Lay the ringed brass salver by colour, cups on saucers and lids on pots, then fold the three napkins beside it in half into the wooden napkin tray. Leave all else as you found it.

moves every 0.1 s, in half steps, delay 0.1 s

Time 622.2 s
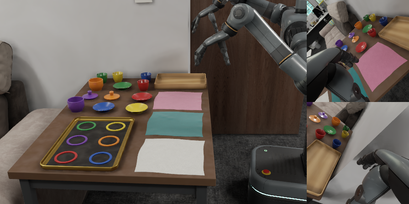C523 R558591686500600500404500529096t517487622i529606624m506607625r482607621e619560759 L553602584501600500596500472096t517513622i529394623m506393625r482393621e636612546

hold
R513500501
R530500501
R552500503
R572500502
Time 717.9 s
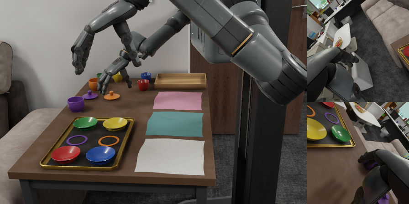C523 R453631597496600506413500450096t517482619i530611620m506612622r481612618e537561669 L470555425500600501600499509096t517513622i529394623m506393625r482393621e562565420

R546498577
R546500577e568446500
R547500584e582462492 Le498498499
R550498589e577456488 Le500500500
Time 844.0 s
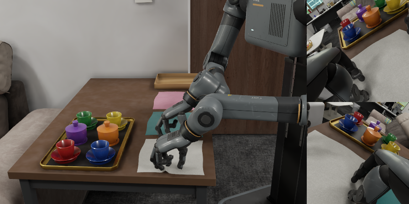C523 R508648510496599486401497511028t517519623i524550624m506578624r487540567e558608602 L502647470498599514599504489028t516487624i524452624m506433625r487460567e616593451

Rt502526494i499491496m500488498 Lm500506499
R500508500t502524493i499490496m500487497r500500497 Lm500506499
Rt502518494i499490496m500488497r500500497 Lm500506499
R503508499t503517494i499488495m500492498r500500497 Lm500506500
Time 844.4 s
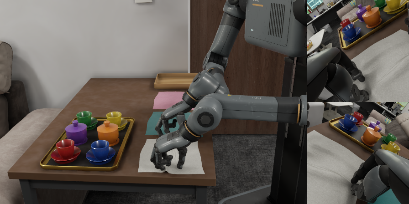C523 R507648511495599486401497511008t517535621i523547623m506570623r487540564e558608602 L502647470498599514599504489026t516487624i524452624m506436625r487460567e616593451

Rm500495500r500500497 Li500498501m500506500
R499508502t503516495i499487494r500500497 Lt500493500m500501500
Rt503515495m500496500 Lt501483498i500504498m500506497r500500499
Rt503515495r500501497 Lt502473495i499510496m500511495r500500497
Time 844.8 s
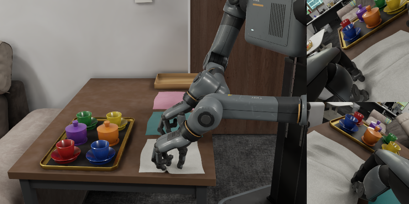C523 R508648510496599486401497511000t516540620i524548624m506562621r487540560e558608601 L502647470498599514599504489024t516486624i524452624m506439626r487460567e616593451

R501510503t503515494m500496499 Lt503471492i499513494m500515493
Lt502478493m500512495r500500497
Rt504514494m500497499r500501499 Lt502481494m500508497r500500497
R499510504 L498506499m500504500r500500497
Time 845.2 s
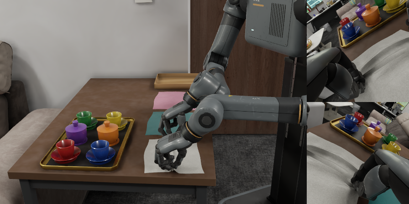C523 R508648510495599486401497511000t516542620i524548624m506560621r487541558e558608601 L503648470499599514599502489000t517467621i523457622m506451619r487460564e616593451

Rr500501499 Lt503482494m500504500r500500497
Lt503481494m500505499r500500497
L500508500t503480493
Lm500506498r500499497
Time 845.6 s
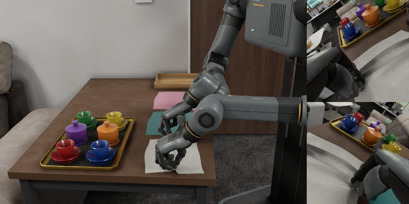C523 R508648510495599486401497511000t516542620i524548624m506559621r486542557e558608601 L503648470499599514599502489000t517466622i523457622m506453620r487460560e616593451

hold
R499512504
Lt503479493r500499499
R499510504
Lr500499499
Lt503479492m500507497
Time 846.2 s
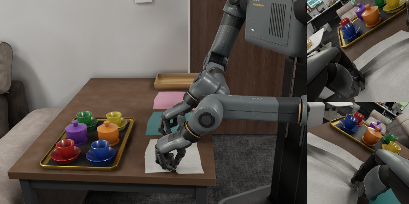C523 R508648510495599485401497511000t515542620i524548624m506559621r486543556e558608601 L503648470499599514599503489000t517466622i523456622m506453621r486458556e616593451

hold
hold
L500508500
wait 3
R499506504 L500502500
R499498504 L500496500
R499490502t504514495 L499488502
R500482500t504514495 L499478502t502485495i500506497m500504498
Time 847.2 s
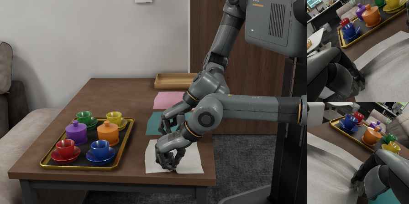C523 R508647510496599486401497511000t515543619i524548624m506558620r486543556e558608601 L503647470499599514599502489000t517466622i523456623m506454621r486457556e616593450

R501470498m500499500 L501470503t501493498i500502499m500501500
R501464498m500499500 L501464503
R498460499e479492499 L500460500
R498466499t503496504i500499500m500503504r500498510e478492500 L498466499
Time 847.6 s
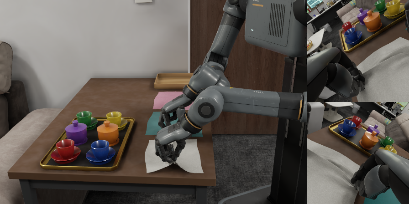C523 R508641510496599486401498511000t514544620i524548624m506557620r486543556e557608600 L503640470499599514599502489000t517466622i523455623m506453622r486457556e616592449

R500482500i500503501m500502504 L500484500
Rt503498503
Rt502501501m500497501 L500500500
Rm500496500 L500500500
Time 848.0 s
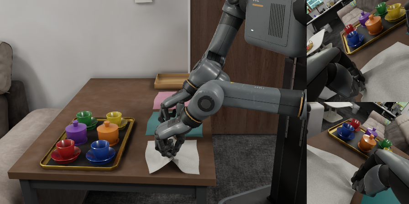C523 R508637510496599486401497511000t515540623i524551625m506559624r487540566e555607600 L503637470499599514599502489000t517466622i523455623m506453622r486457556e616591448

R500500500m500495500
Rm500495500
Ri500499499m500497500
R500502500t501499500i500502500m500501500
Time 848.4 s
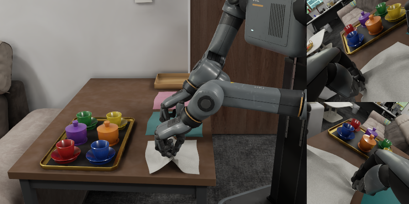C523 R508637510496599486401497511000t515541624i524551625m506554625r487541566e555607600 L503637470499599514599502489000t517466622i523455623m506453622r486457556e616591448

R499504497501500498500t501490501i501511501m500510501
R500508496503500497500t501481500i502522500m500519500 L500500500503500499500
R498508495504500500500t501479500i502524500m500520500 L500500500504500500500
R497508492506500500500i502516499 L501500498506500500500
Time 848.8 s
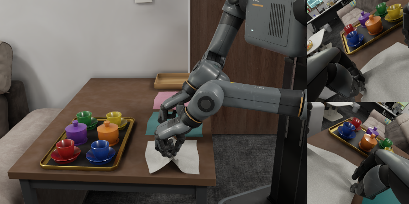C523 R508638509497599488401498511019t516529624i525564626m506566625r487541566e555607599 L503637470500599516599502489000t517466622i523455623m506453622r486457556e616591448

R497506490507500498500i501508499 L501500498506500500500
R499508491507500498500 L501500498506500500500
R499508491507500498500 L500500500507502498500
R497510490506500500500 L500500500507502498500
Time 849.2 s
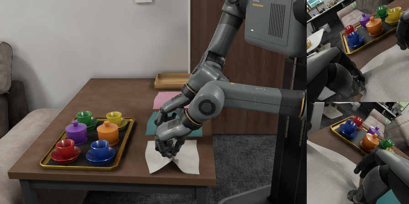C523 R507640507498600493401498511041t517518624i526576625m506576625r487541566e554606596 L503637470500598520599503489000t517466622i523455623m506453622r486457556e616590448

R497512490504500500500 L498500499504500500500
R500514496503500499500 L501500498504500500500
R501516498
R500516500502500501500 L500500500
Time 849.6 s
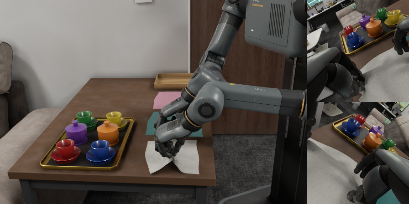C523 R507643506498600496401499511042t516518624i526576624m506576625r487541566e553606593 L503637470500597524599502489000t517466622i523455623m506453622r486457556e616590447

R500516500
R500514500
R500514500
R500510500
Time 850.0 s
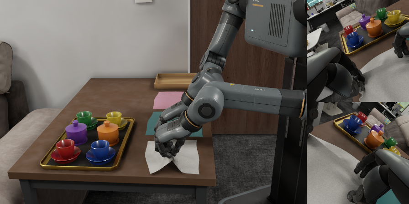C523 R507646506498600497401498511042t516518624i526576624m506576625r487541566e554606592 L503637470501597524599502489000t517466622i523455623m506453622r486457556e616590447

R500504500
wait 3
R500502500
R500504500
R500504500
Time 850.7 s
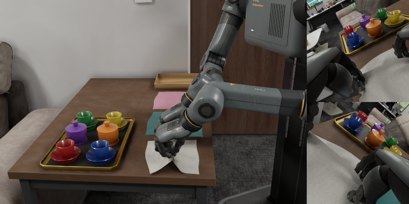C523 R506647506498600497401498511042t516518624i526576624m506576625r487541566e554606593 L503637470500597524599502489000t517466622i523455623m506453622r486457556e616590447

R500504500
L500500500
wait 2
Rt501506500i500496500m500495500
hold
Ri500496500m500495500
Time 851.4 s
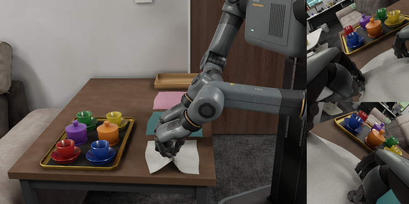C523 R507648506498600497401498511039t516518624i526574624m506574625r487541566e554606592 L503637470500597524599502489000t517466622i523455623m506453622r486457556e616590447

Rt501506500i500496500m500495500
Rt501501499i500496500m500495500
Ri500496500m500495500
Ri500496500m500494499
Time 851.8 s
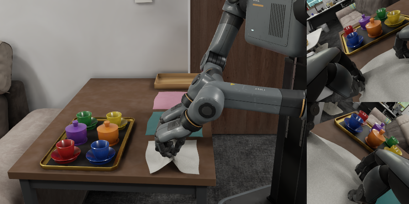C523 R507648506498600497401499511033t516519624i526569624m506567625r487541566e554606592 L503637470500597524599502489000t517466622i523455623m506453622r486457556e616590447

Ri500496500m500494500
Ri500496500
Ri500496500m500495500
R502504501i500496500m500494499
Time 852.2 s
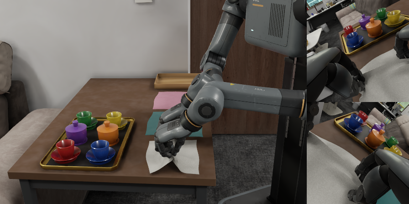C523 R506648506498600497401498511028t517520623i525565624m506563625r487541566e554606592 L503637470500597524599502489000t517466622i523455623m506453622r486457556e616590447

Ri500496500
Ri500495500m500494500
R502504501i500495500m500495500
Rt500499501i500495500m500495500
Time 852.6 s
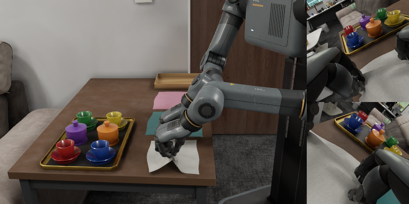C523 R506648506498600497401498511022t517520623i525560625m506558625r487541566e554606592 L503637470500597524599502489000t517466622i523455623m506453622r486457556e616590447

Ri500495500m500500499
Ri500495500
Ri500495500m500501500
Ri499494500
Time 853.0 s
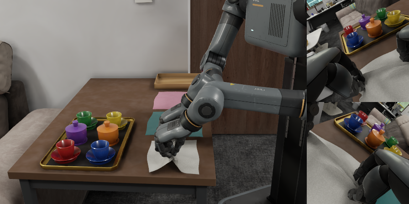C523 R506648506498600497401498511018t517521624i524554625m506557624r487541566e554606592 L503637470500597524599502489000t517466622i523455623m506453622r486457556e616590447

Ri499494499m500501501
Rt500509499i500497499m500497499
Rt501520496i499493497m500493497r500500498
Rt502529492i499490495m500488494r500500497
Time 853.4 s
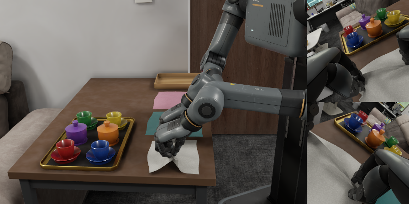C523 R507648506498600497401498511013t517523624i524548624m506556624r487541566e554606592 L503637470500597524599502489000t517466622i523455623m506453622r486457556e616590447

Rt503527491i499490495m500489494
Ri499489495m500492496r500500497
Rt502521493m500494498r500500497
Ri499487494
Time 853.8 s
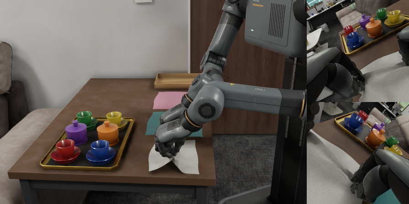C523 R507648506498600497401498511000t517533622i524548624m506547620r487541563e554606592 L503637470500597524599502489000t517466622i523455623m506453622r486457556e616590447

R500504500t502522492m500494498r500500497
Rt502522492m500493497
Rt502523492r500501497
hold
R499504502i499486494r500501498
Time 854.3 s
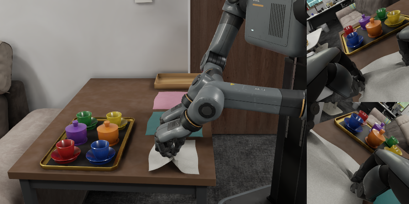C523 R507648506498600497401498511000t517534622i524548624m506547621r487541559e554606592 L503637470500597524599502489000t517466622i523455623m506453622r486457556e616590447

Rt502523491r500501498
Rm500492497
Rt503525491r500501499
R499504502t503525490m500492496
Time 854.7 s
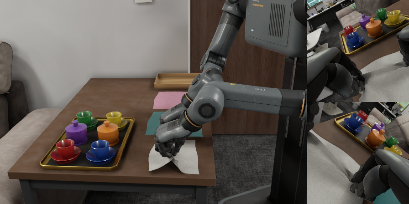C523 R507648506498600497401498511000t517533623i524548624m506546622r486543556e554606592 L503637470500597524599502489000t517466622i523455623m506453622r486457556e616590447

Rm500492496
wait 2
R500502500 L500500500500498500500
R500498500
R499494502498500499500
R501490503494500500500m500492495
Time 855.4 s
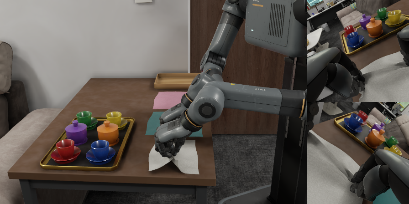C523 R506647506498600497401498511000t517533623i524548624m506546622r486543556e554606592 L503637470500597524599502490000t517466622i523455623m506453622r486457556e616590447

R501484503491500501500
R499482502490500503500
R499478502490500503500e496500518
R501474503489500502500e487496523
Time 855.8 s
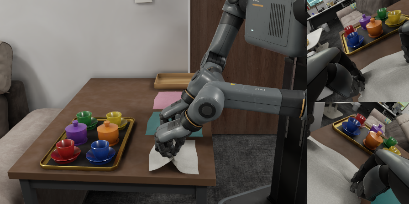C523 R506644506497599490401498511000t517533623i524548624m506546622r486543556e554607595 L503637470500597524599502490000t517466622i523455623m506453622r486457556e616590447

R501470503485500501500e483494528 L500496500
R499468502485500501500e490496526 L499492502
R499462502491500501500e495498513 L499482502498500499500
R501458503e495498502 L500472500
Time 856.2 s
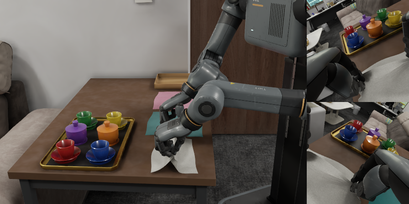C523 R507637506496598480401498511000t517533623i524547624m506546622r486543556e552606600 L503636471500597524599502490000t517466622i523455623m506453622r486457556e616590447

R500456500 L500464500497500501500
R500456500500500500500 L500458500497500501500
R500456500 L499456502497500501500
R500460500 L499458502498500499500
